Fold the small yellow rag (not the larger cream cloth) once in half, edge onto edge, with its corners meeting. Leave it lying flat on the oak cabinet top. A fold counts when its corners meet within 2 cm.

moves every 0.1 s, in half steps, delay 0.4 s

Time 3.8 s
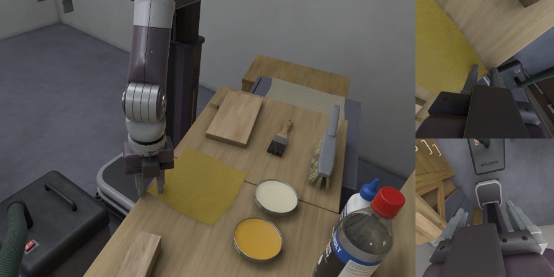C540 R411581466500600500418500557094e411475516 L482642371502600500403502475030e484539422

L508502506
L509502508500500500494
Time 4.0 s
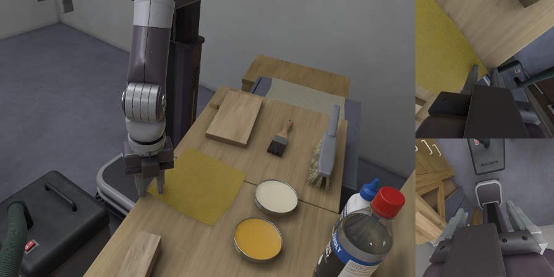C540 R411581466500600499418500557094e411475516 L482642371503600500403502475030e484539422

L509502508
L509502508500500500495
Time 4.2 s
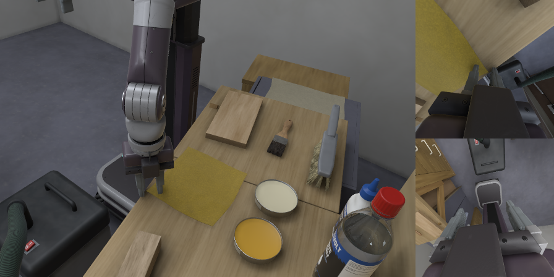C540 R411581466500600500418500557094e411475516 L483642371502600500403502475015e484538422

L509502508
L509500508500498500500
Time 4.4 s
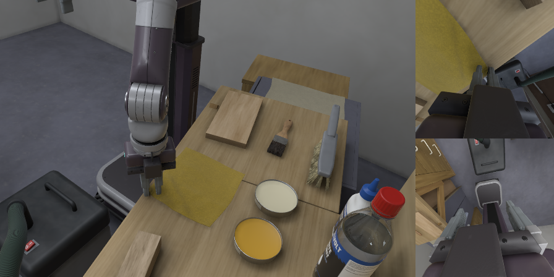C540 R411581466500600500418500557094e411475516 L483642371502600500403502475015e484538422

L512486512495484502500
L515470515490470504500
